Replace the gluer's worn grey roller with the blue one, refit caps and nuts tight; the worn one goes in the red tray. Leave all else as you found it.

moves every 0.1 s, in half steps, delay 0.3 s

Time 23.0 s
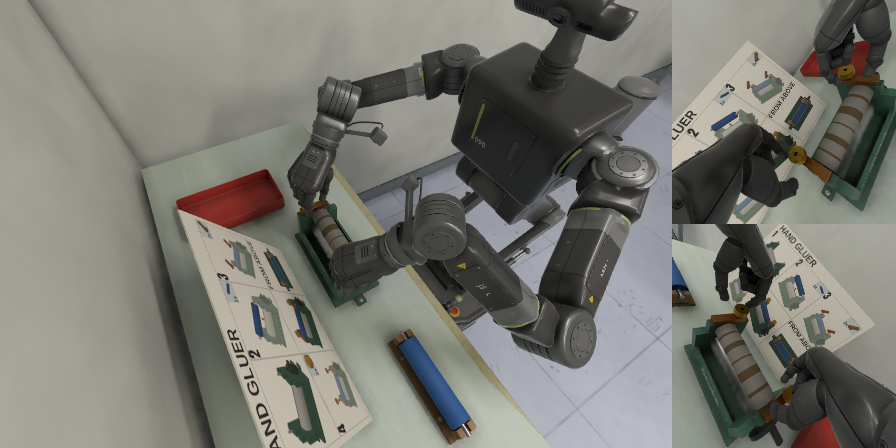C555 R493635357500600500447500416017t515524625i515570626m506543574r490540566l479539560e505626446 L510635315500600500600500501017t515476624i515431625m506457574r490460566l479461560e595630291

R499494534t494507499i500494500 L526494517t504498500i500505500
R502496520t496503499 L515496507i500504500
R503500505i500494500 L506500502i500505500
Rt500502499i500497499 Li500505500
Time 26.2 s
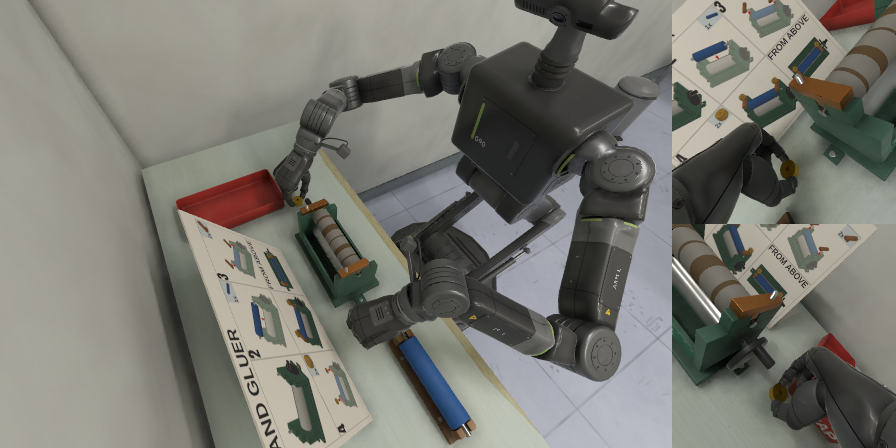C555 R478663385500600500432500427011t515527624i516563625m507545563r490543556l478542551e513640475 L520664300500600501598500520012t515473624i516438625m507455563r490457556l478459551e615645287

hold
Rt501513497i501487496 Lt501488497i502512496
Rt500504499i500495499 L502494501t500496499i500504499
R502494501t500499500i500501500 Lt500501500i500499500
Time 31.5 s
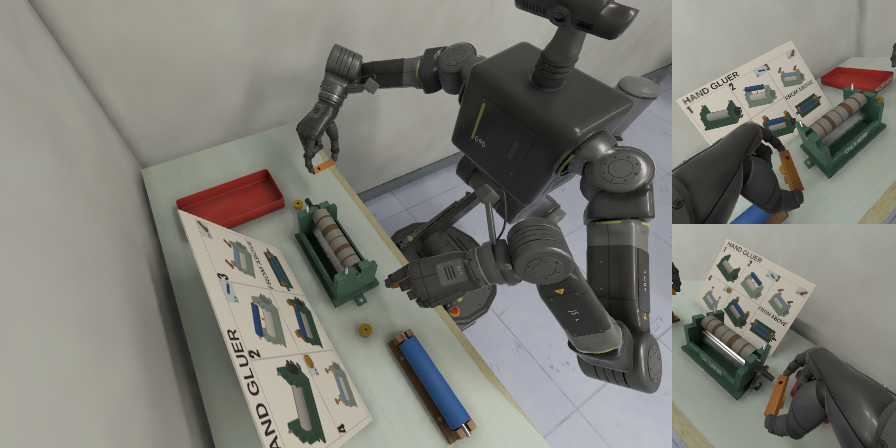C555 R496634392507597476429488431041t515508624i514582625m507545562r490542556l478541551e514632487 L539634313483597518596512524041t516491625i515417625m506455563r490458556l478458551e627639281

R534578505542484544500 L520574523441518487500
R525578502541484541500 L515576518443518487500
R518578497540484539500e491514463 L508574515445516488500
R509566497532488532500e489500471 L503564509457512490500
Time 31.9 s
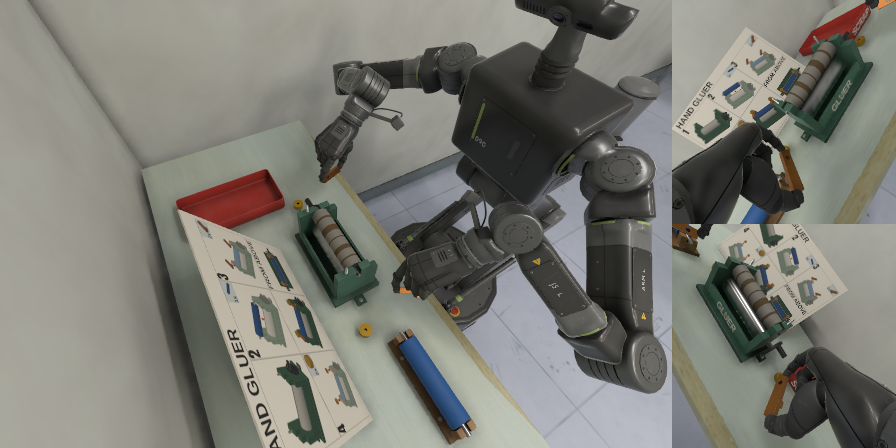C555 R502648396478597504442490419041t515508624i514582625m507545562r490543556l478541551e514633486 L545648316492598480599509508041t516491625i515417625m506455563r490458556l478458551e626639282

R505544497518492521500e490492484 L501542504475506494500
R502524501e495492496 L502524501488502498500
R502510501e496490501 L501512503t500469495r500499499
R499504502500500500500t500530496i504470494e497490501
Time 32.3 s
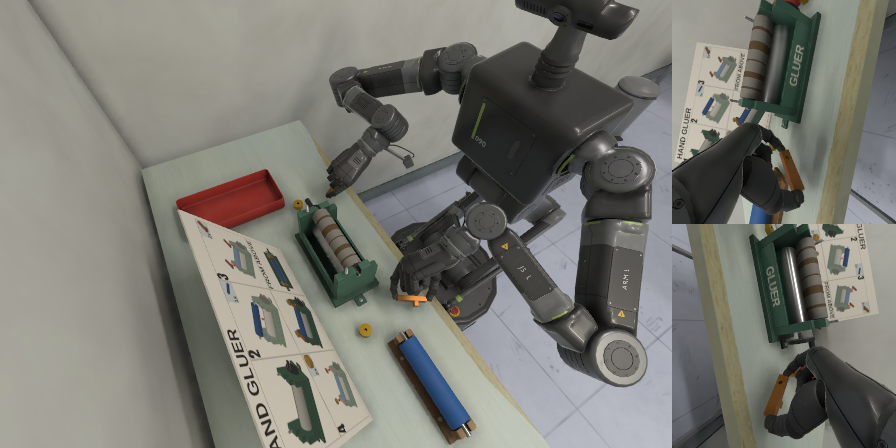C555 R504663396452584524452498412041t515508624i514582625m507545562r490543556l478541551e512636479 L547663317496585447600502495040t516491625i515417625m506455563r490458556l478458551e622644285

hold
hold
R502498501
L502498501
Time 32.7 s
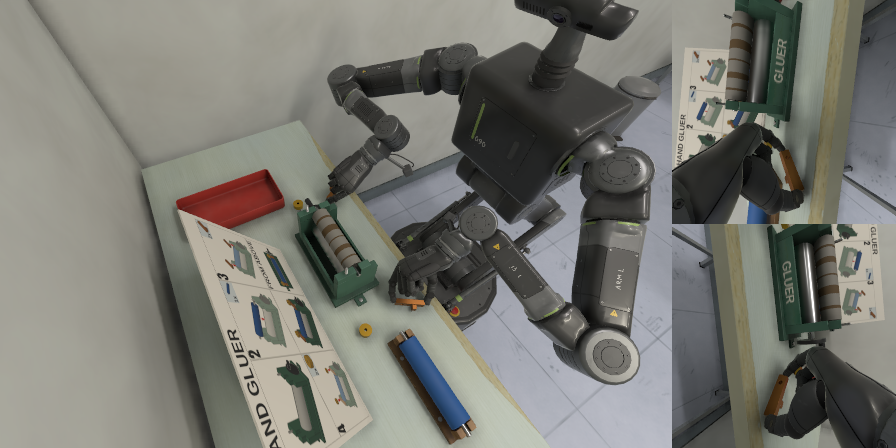C555 R504666396449582526453499412041t515508624i515582625m507545562r490543556l478541551e511635478 L547666317496582442600500494040t516491625i515417625m506455563r490457556l478458551e622646286

Lt501474496i502523497
L502498501t501478498i502519499m500502504r500500501
Lt501489501i502504502m499502524r500506510l501503504
Rt503531496 Lt501504502i503489501m498479553r499498544l504507524
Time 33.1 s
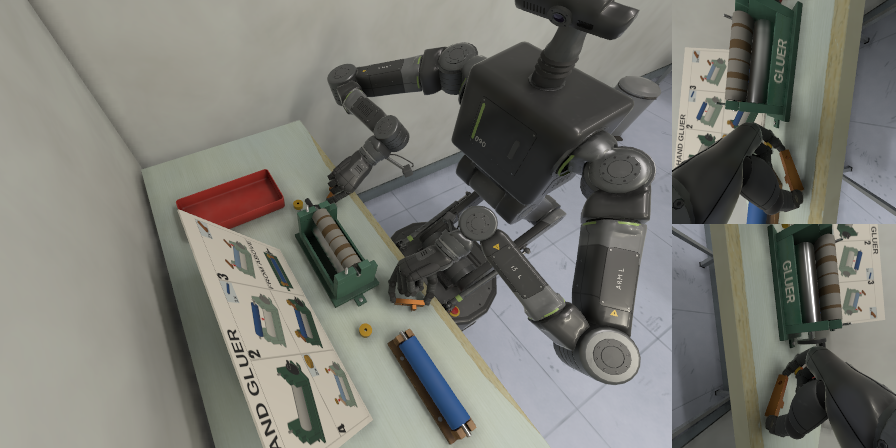C555 R504667396449582526453499412041t513508624i516582625m507545562r490543556l478541551e511634478 L547666317496582442600500494040t515491625i515417625m506455563r490457556l478458551e622645286

Lt500518499i503484499m498453554r497462564l500490549
Li502486498m499438535r498438553l494451551
Lt500516497i503491498m500456511r498437520l489434527
Li502494498m500481502l494451503
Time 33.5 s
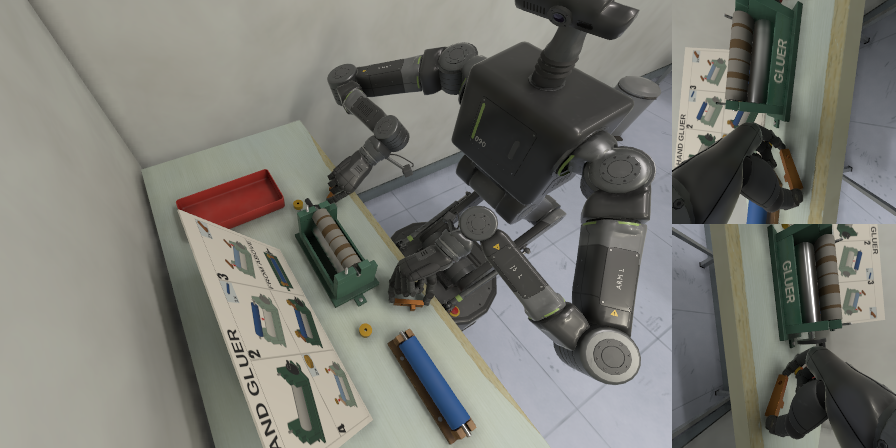C555 R504667396449582526453499412041t514508624i516582625m507545562r490543556l478541551e511634478 L547666317496582442600500494041t515490626i517412627m505457591r489465571l480464558e622645286

Lm500493499l499480495
Ll500491496
Rt503525497i501477497 L502498501l500495497
Rt502518499i501488500m500497509r500498503l500500501 Li500500501m500499500
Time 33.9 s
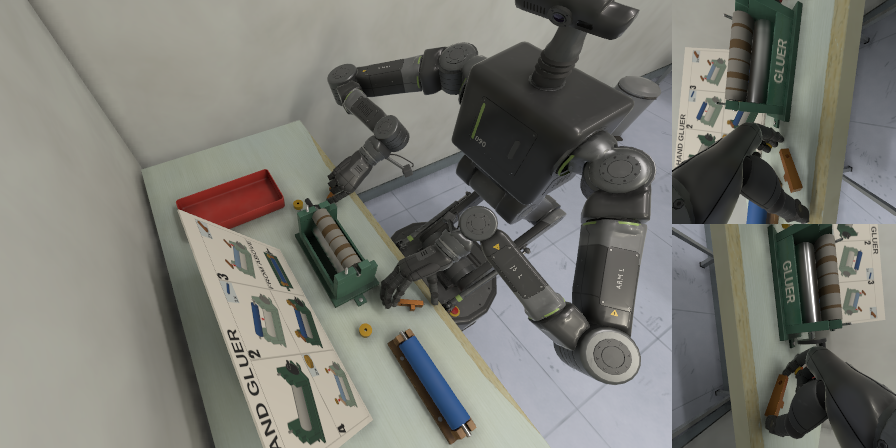C555 R504667396449582526453499412041t514508625i516582625m507545562r490543556l478541551e511634478 L547666317496582442600500494096t515510623i521397625m504397626r487397622l471404607e622645286

Rt502503502i502500502m499501533r500493519l503494508
Rt501491501i504515501m497532557r498512553l503497535
Rt501484499i505520498m497556550r495553561l498524554
Rt500483498i504517497m499552527r497565542l490564542
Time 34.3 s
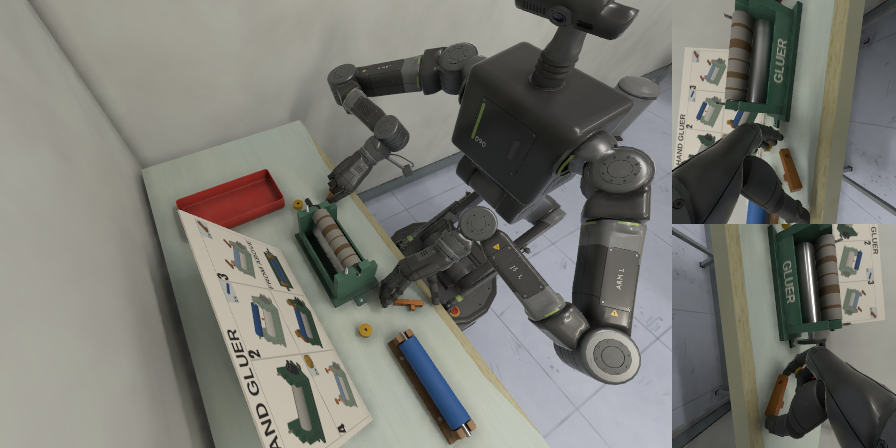C555 R504667396449582526453499412040t514508625i515583626m507544564r490542557l478541551e511634478 L547666317496582442600500494096t515512623i521394624m504393625r487393621l472398604e622645286

Rt500487497i502508497m500531506r499551512l491564516
Rm501517499r501520500l496537497
Rm500510500r501509498l500513494
Rt500499500
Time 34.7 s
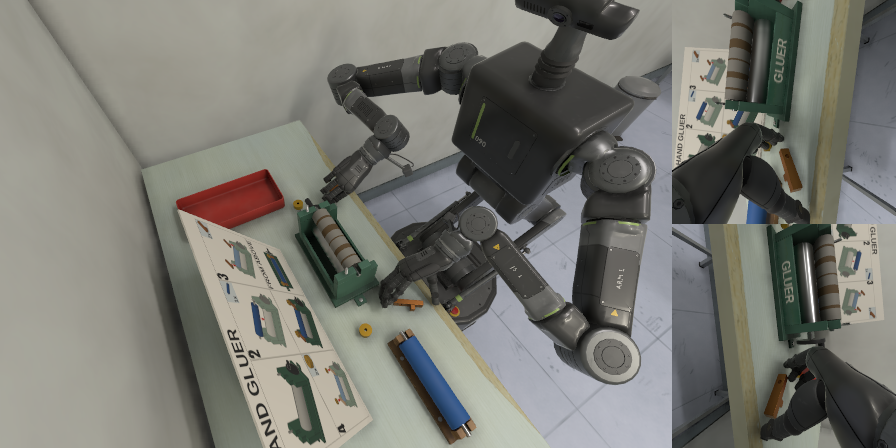C555 R504666396449582526453499412085t515494625i520600626m503589625r486583623l475563608e511634478 L547666317496582442600500494096t515512623i521396625m504393625r487393621l472398604e622645286

R502494501t500508502i501500500m500494501r500500499l501498501 L502496501t500493501i500502500m500503500r500504500l500503502
R501478503498502499500t500514502i500494500m500488500r500492500l500493503e492478499 L502486501t500487501i500508500m500509500r500509500l500508504
R497454501493502496500t500515501i500491500m500489500r500487500l500489505e487456506 L502474501502500501500t499485501i500510500m500512500r500513500l500510505
R492424506483504488500t500511500i500492499m500489500r500488500e493444527 L501460498508498503500t499487500i500508499m500512500r500513500l500510504
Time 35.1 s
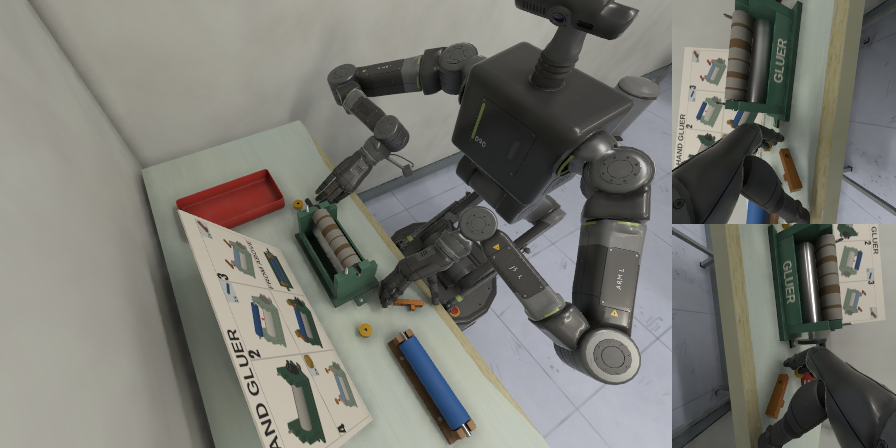C555 R504667396449582526453499412096t515487623i521602625m504607625r488606622l473601604e511634478 L547666317496582442600500494096t515512623i521396625m504393625r487393621l472398604e622645286

R487402506470506482500t499510499i500492499m500488500r500488500l500492502 L501452496513496504500t500494500i500509499m500512500r500513500l500509502
R484394503461510477500t500505500i500491500m500494500r500495500 L503448492521494507500t500494500i500505500m500511500r500506500l500505501
R488400492458510474500t500504500i500495500m500495500r500495500 L503450491525492508500i500506500m500505500r500505500
R496418463456510473500t500504500i500499500m500499500r500496500 L502450488527490509500i500502500m500499500
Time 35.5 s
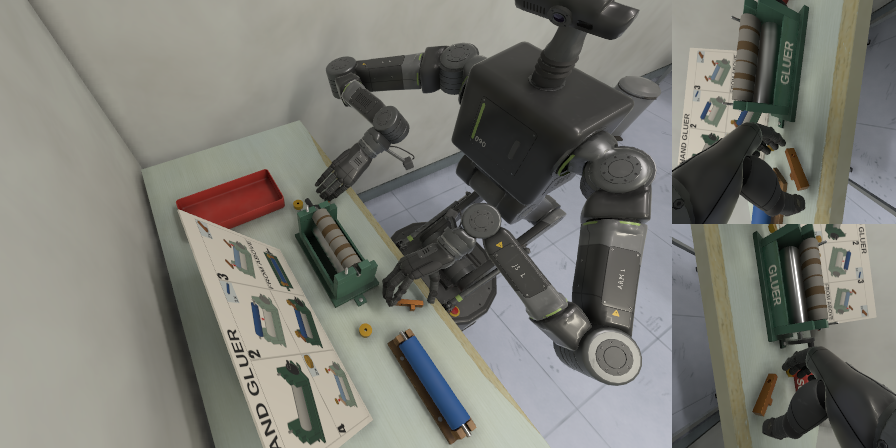C555 R503659397452585523452496412074t515503625i521592626m504593625r488593621l473591609e510628480 L547662317496583444600501495074t515496624i521407625m504405625r487407621l472409608e621644285

R507438433456510473500t500515499i500495500m500496499 L501452490527490509500t500490500i500506500m500501500
R514452414458510474500t500504500i500497500m500498500 L502454488527492509500t500499500i500502500m500502500
R518456409458510474500t500496500i500499500m500499500 L504456487528492509500t500492500i500505500m500504500
R518456409456512473500 L505464478528490509500t500504500i500499500m500502500
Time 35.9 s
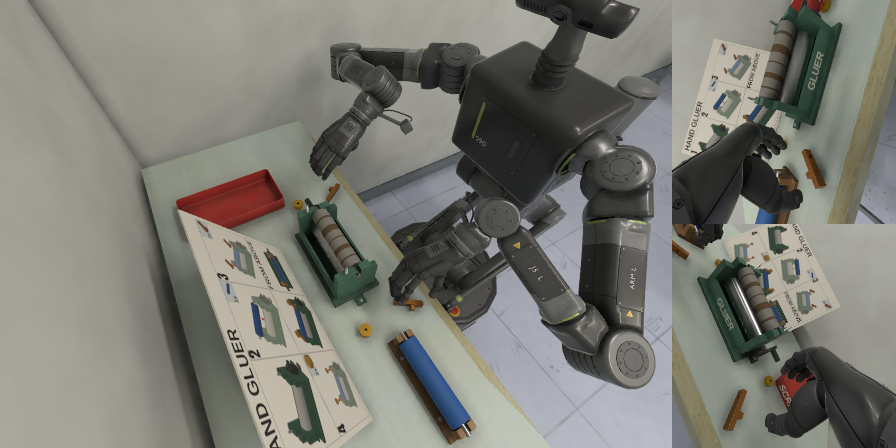C555 R502640394468595500445482419060t515510624i521585625m504585626r488586621l473586609e511620487 L547653316494590457600507500061t515490624i521415625m504414625r487415621l472414609e623640283

R519458411456512473500t500495500 L508474471527490509500t500504500e546486488
R517466411456510473500 L507486460527492509500e561488489
R513482411456510475500 L509494454527492509500e568490491
R506512413456510473500 L509498453527490509500
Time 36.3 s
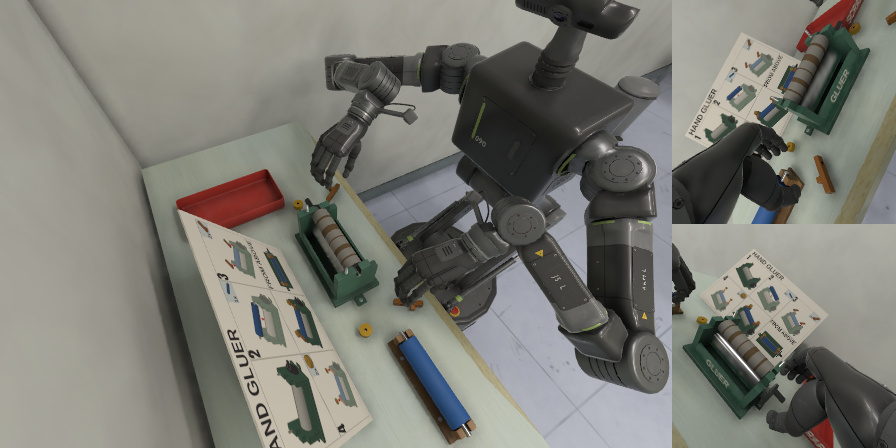C555 R505632375486596475435471430056t515512624i521583625m504583625r488584621l473586609e507623475 L547645313490596475599512508052t515484625i521419625m504417625r487416621l472414609e627638281

R500540418458510474500 L509498453527490509500
R497554434466508480500 L507498454527492509500
R493556451475506487500 L507498454527492509500
R490552473485504493500 L509496453527490509500
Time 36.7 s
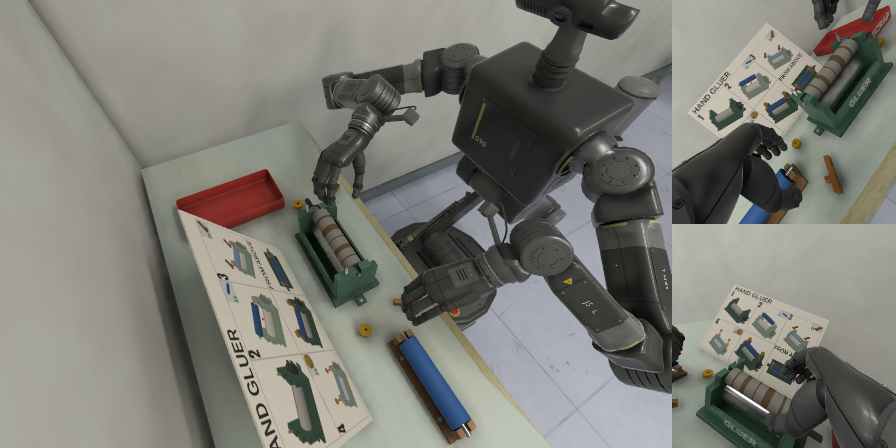C555 R508628356500586448424466444058t515510624i521583625m504583625r488584621l473586609e507632463 L548644305486599492597515517058t515490624i521417625m504417625r487416621l472414609e640636279

R487548487 L509498453527490509500
R489536496 L509498454526490511500
R492528497t500503500i500497500m500497500r500497500l500498500 L509498454526492511500
R496514501t500505500i500495500m500495500r500495500l500496500 L509498454527492509500
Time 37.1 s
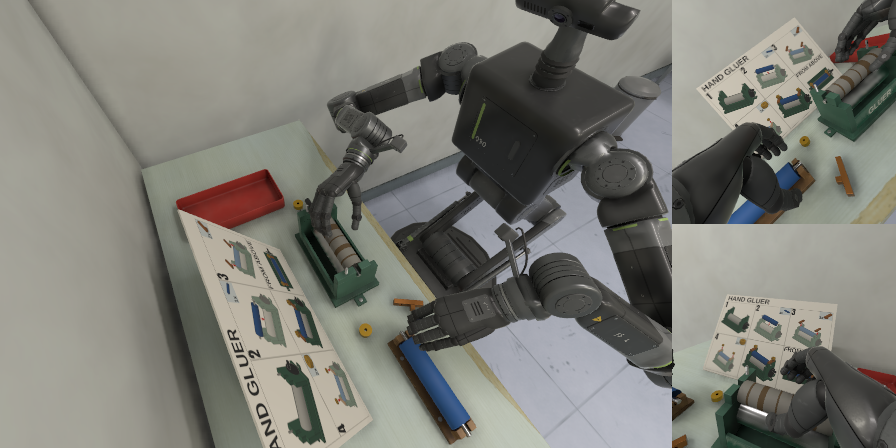C555 R507638345507575434418466454058t515510624i521583625m504583625r488584621l473586609e512645459 L549644297480598509595517526058t515490624i521417625m504417625r487416621l472414609e651634280

R497506501t500505500m500495500r500495500l500496500 L509498454527490509500
Rt500505500i500495500m500495500r500495500l500496500 L507498454527490509500
R499500502t500504500i500495500m500495500r500495500l500496500 L508500456527490509500
R499500502t500504500i500495500m500495500r500495500l500496500 L507506460527490509500
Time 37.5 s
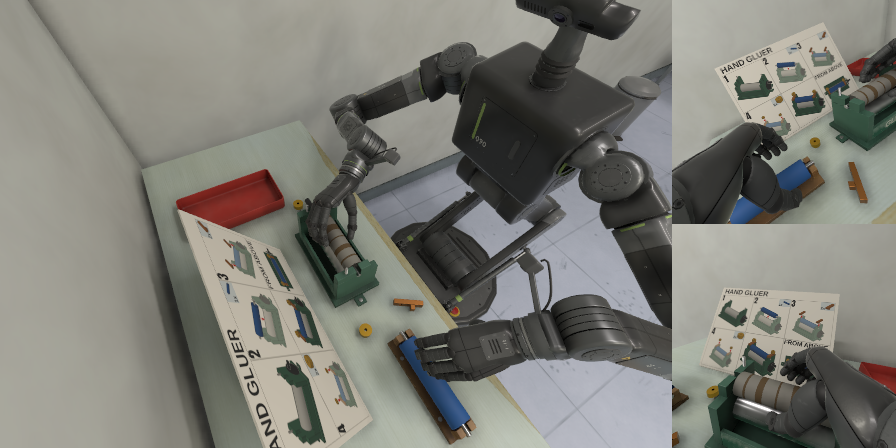C555 R505644343507574433418466454053t515513624i521581625m504581625r488581621l473584609e514648460 L551644288473593525592518534058t515490624i521416625m504417625r487416621l472414609e660631281

Rt500504500i500495500m500495500r500495500l500496500 L506512468527492509500
R499500502t500504500i500495500m500495500r500495500l500496500 L502516482521494507500
R499500502t500499500i500495500m500495500r500495500l500496500 L501518492515494505500
Ri500494500m500495500r500495500l500496500 L500512500508496503500
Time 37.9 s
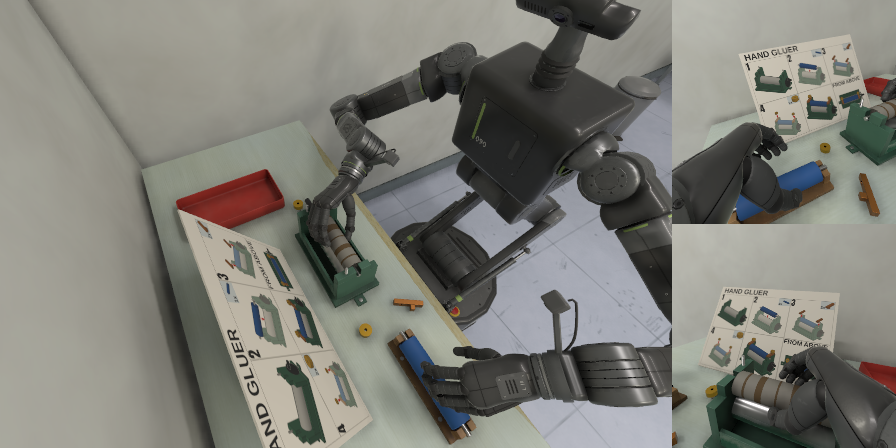C555 R505645343506574433418466454042t515518624i521574626m504574625r488575622l473578609e514648460 L552644279465585540589516544058t515490624i521416625m504417625r487416621l472414609e664631282

Rt500507499i500497499m500499499r500494500l500494500
R501500503t501522495i500491497m500496498l500493500
Rt503535489i500485495m500493497r500498500
Rt503537487i499482494m500491497r500495498
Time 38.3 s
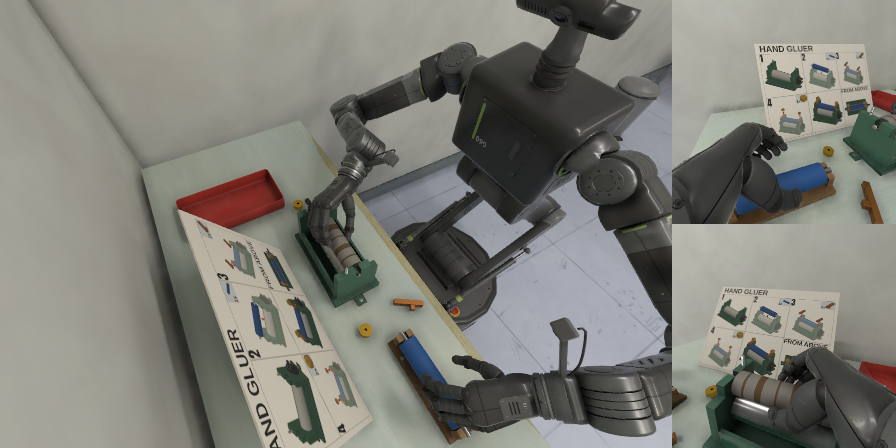C555 R504645343506574433418466454037t515517625i521569626m504569626r488569622l472573609e514648460 L552647276460578548586514549058t515490624i521416625m504417625r487416621l472414609e665634283

Ri499480494m500489497r500494498
Rl500497499
R497498503 L499498504
Rl501498500
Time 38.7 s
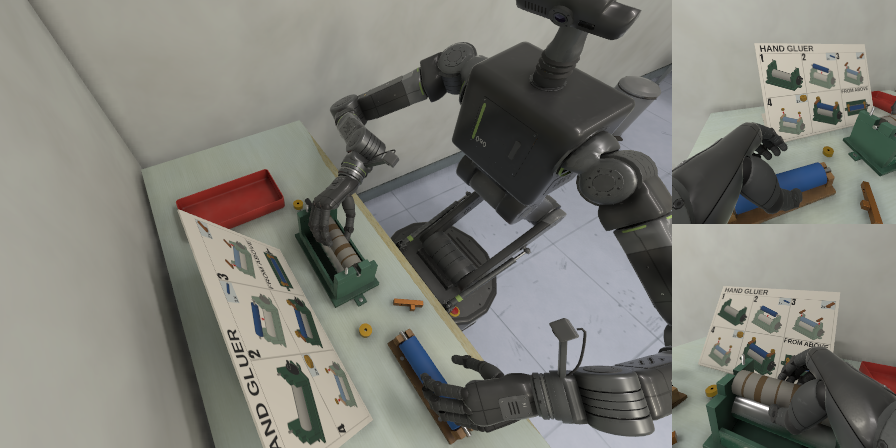C555 R505645343507574433418466454033t516521624i521569625m504570625r487567622l472567609e514648460 L552647277460578548586514549058t515490624i521416625m504417625r487416621l472414609e665635284

L499496504
L499496504
hold
hold
R499488504
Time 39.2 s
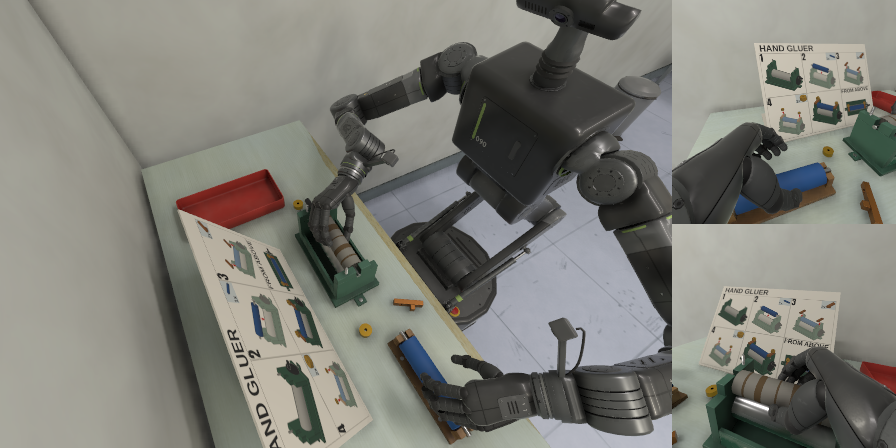C555 R504645343507574433418466454033t516521624i521569625m504569625r487566622l472566609e514648461 L552647277460578548586514549058t515490624i521417625m504417625r487416621l472414609e665635283

R499474504
R499452502
R501436503
R501426503t502537487i500482494
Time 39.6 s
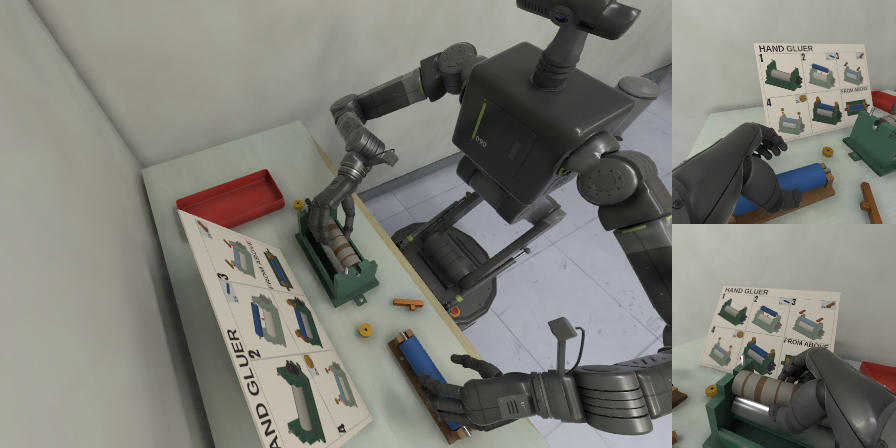C555 R504645343507575434418467454033t516521624i521568625m504569625r487566622l472566609e514648460 L551647277460578548586514549058t515490624i521416625m504417625r487416621l472414609e665635283

R500432506
R486442523498510499500
R468458546499522497500
R447476571499536497500
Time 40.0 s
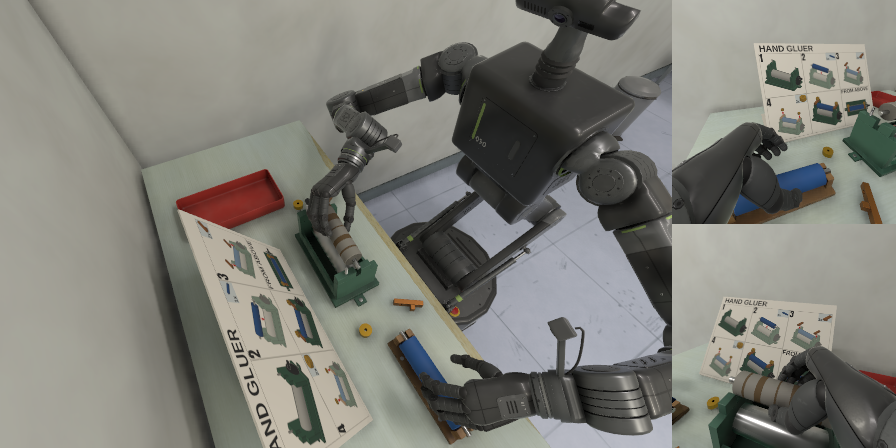C555 R504634343507574434418466454033t516520624i521568625m504568625r487565621l473566609e511643458 L551647277460578548586514549058t515490624i521416625m504417625r487416621l472414609e665635283

R433490587499544496500
R426496596499548496500
R424496597499550496500
R427496594499548496500e506498538
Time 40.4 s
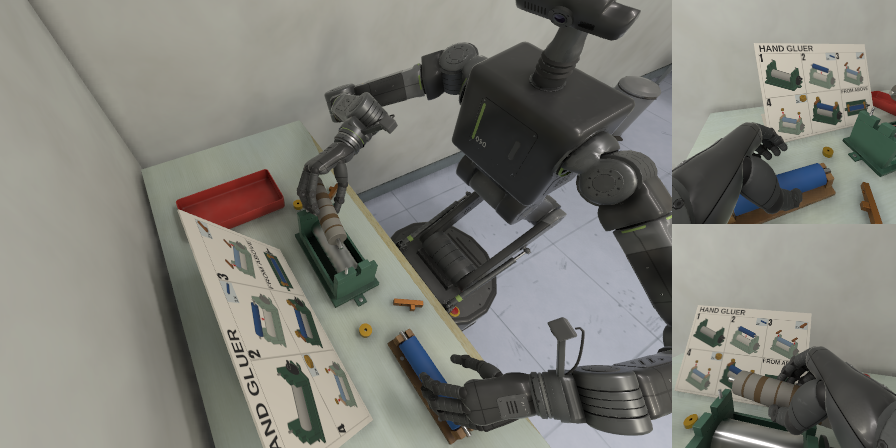C555 R496627353496574433411467469033t516520624i521568625m504568625r487565621l473566609e509638461 L551647277460578548586514549058t515490624i521416625m504417625r487416621l472414609e665635283

R425498593499550496500e506498532
R424500591500550494500e506496527
R422504582499550496500l499499500e503494516
R415518554499550496500e492482497
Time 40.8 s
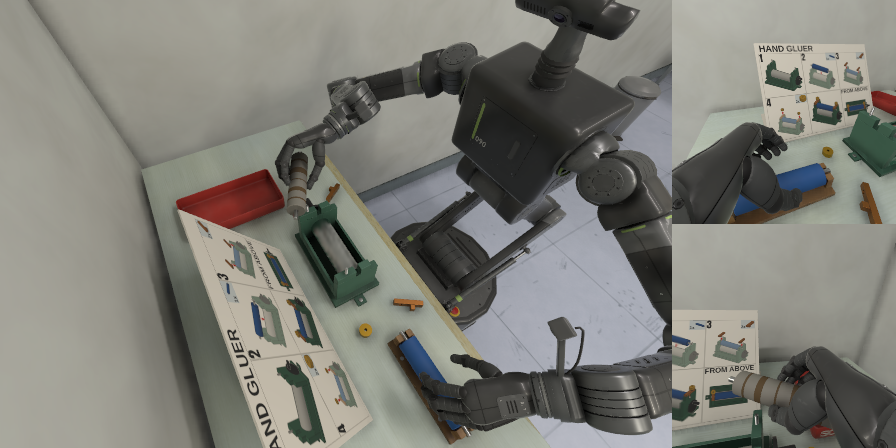C555 R480627371477574437405470500033t515520624i521568625m504568625r487565621l473566609e511638470 L551647277460578548586514549058t515490624i521416625m504417625r487416621l472414609e665635283

R408538522500548494500e476452484
R399548498500548494500e465428465
R398554491499550496500r501495498l500501500e468430445
R397554487501550498500e474448420
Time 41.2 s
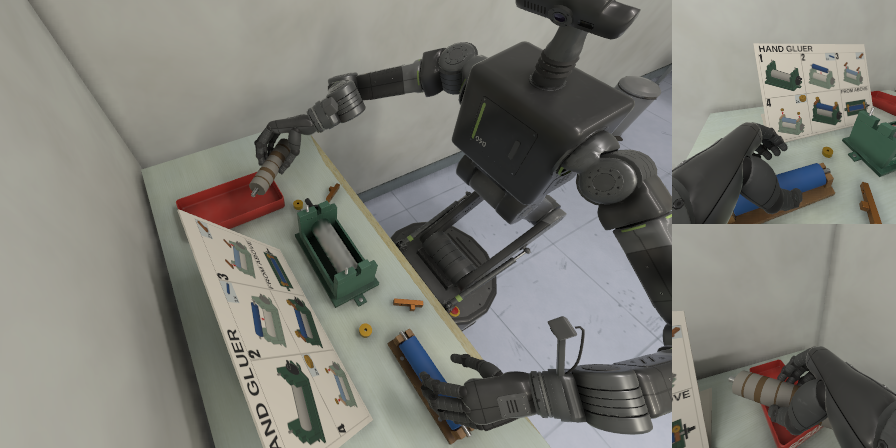C555 R463630385460575447409474533033t515520624i521568625m504568625r487565621l472565609e511636474 L551647277460578548586514549058t515490624i521416625m504417625r487416621l472414609e665635283

R401552486501548496500e483468406
R418544487499540496500t501537487l501499500e490482410
R440530491499530497500e495486427
R468514496500516500500e498490455
